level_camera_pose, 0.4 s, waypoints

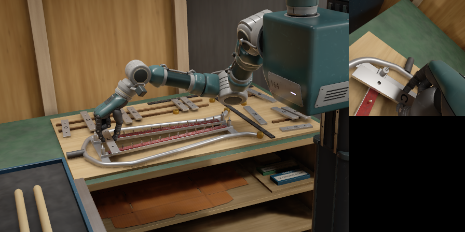R -236 637 1466, -4 100 -1, -94 -4 -33, 10, tips 15 30 124, 15 64 125, 7 45 63, -11 43 56, -22 42 51. Base. Camera 692, -2 37 93, 100 5 0
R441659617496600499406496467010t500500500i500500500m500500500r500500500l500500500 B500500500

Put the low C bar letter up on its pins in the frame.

R441662616496600499406496467000t501513496i502487496
